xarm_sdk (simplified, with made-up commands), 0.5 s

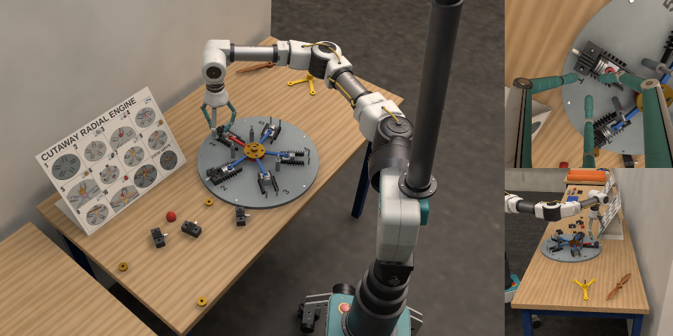R 617 -414 73, 1 0 -100, -87 49 -1, 38, tips 0 -27 199, 22 12 199, -22 12 199. Base. Camera 273 819 1346, 12 -64 -76, -99 -17 -1
arm.set_servo_cartesian([616.7, -414.1, 72.8, -179.6, 0.1, -119.1])
arm.set_gripper_position(187)
arm.move_thumb(0.0, -27.0, 199.5)
arm.move_index(21.6, 12.5, 198.7)
arm.move_middle(-21.6, 12.5, 198.7)
base.move(0.0, 0.0, 0.0)

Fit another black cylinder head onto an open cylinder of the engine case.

arm.set_servo_cartesian([650.5, -264.6, 82.4, -179.8, -0.1, -97.1])
arm.set_gripper_position(214)
arm.move_thumb(0.0, -29.0, 200.0)
arm.move_index(24.8, 14.5, 199.3)
arm.move_middle(-24.8, 14.5, 199.3)
base.move(-0.1, 0.0, 0.0)
